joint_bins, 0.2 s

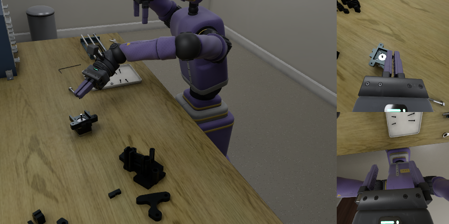R joints 145 4 -76 70 -54 116 -101, 326 31 255, 0 0 -100, 0 -100 0, 68. L joints 132 36 -125 91 41 -68 -79, 590 228 114, 80 44 -40, 48 -88 0, 4. Torso joints 127. Camera 730 1056 621, -38 -73 -57, -90 43 6

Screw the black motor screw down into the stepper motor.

129 128 128 127 128 128 128 255 114 135 130 131 83 146 138 0 127
